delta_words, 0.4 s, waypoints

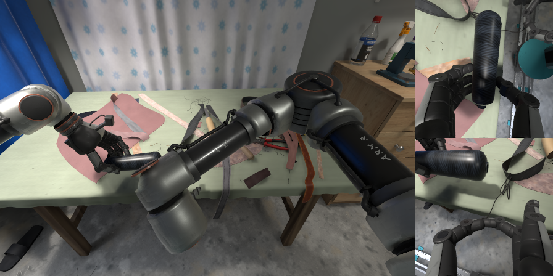R -114 446 330, -29 64 71, 92 0 38, 0, tips 0 -7 128, 23 84 143, 0 4 131, -23 89 140. L -265 409 407, 48 88 5, 11 0 -99, 39, tips 0 29 144, 23 -26 146, 0 -28 147, -23 -25 146. Base. Head -12 38. Camera 485, 0 62 79, 100 0 0

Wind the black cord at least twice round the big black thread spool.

R right 0t500517488i500504497m500472475r500501500 L right 59 down 19 near 6 cw 2 close 15t500470488i500517495m500517495r500516495 B500500500
